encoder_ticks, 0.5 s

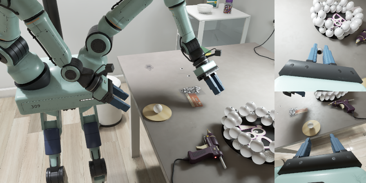R joints -50 39 -5 131 143 26 -4, 192 226 105, 11 76 -64, 99 -13 1, 64. L joints 77 19 -2 117 107 41 33, 154 635 72, 64 37 -67, 49 -87 -1, 23. Torso joints 288. Camera 953 92 635, -82 20 -53, 23 97 0
1484,2490,1989,3542,3675,2342,2005,64,2923,2261,2020,3375,3268,2511,2418,23,288

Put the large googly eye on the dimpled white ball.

1484,2490,1989,3542,3675,2342,2005,64,2930,2193,2006,3502,3058,2631,2329,17,288
